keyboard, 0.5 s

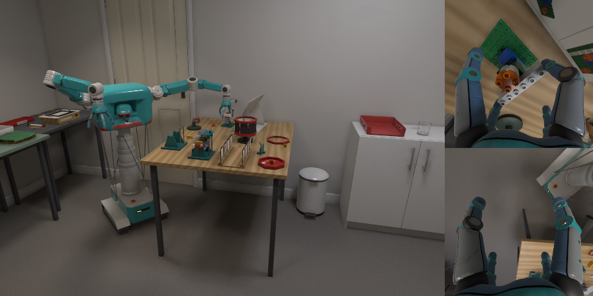R -730 489 1757, 0 100 0, 81 0 59, 126, tips 0 -73 123, 72 0 123, 0 72 123, -72 0 123. L 32 608 2493, 1 100 0, 91 -1 -41, 89, tips 0 53 123, 75 0 122, 0 -49 122, -75 0 121. Base. Camera 714, 0 34 94, 100 0 0

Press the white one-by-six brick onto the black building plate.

L> r15 x15 thumb 0 3 1 middle 0 -2 2
